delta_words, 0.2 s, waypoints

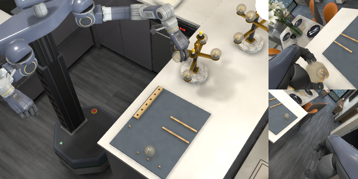R -538 1203 791, 0 100 0, 85 0 -53, 24, tips 15 20 125, 15 74 126, 6 44 75, -10 40 66, -21 40 59. L 124 1306 1165, 0 100 0, -62 0 78, 55, tips 15 -11 124, 24 -79 125, 7 -81 126, -10 -43 56, -22 -42 51. Base. Camera 1614, -6 80 59, 100 8 0

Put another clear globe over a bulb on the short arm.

R right 0 tipaway 0 close 1t501501500i499500500m500500500r500499500l500500500 L right 29 up 25 away 40 ccw 4 close 15t502484498i499508499m499508498r500501501l500500500 B500500500
